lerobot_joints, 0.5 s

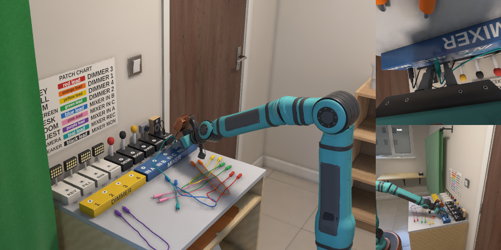R joints -15 2 117 26 5 -27, 788 206 56, 79 25 -56, -30 95 0, 26. Camera -710 1126 949, 76 -50 -41, -54 -84 2
{"j1.pos": -15.2, "j2.pos": 2.2, "j3.pos": 117.2, "j4.pos": 25.7, "j5.pos": 4.6, "j6.pos": -27.1, "grip.pos": 23}

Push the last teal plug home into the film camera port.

{"j1.pos": -16.6, "j2.pos": -3.1, "j3.pos": 113.0, "j4.pos": 2.4, "j5.pos": 20.8, "j6.pos": -3.2, "grip.pos": 23}
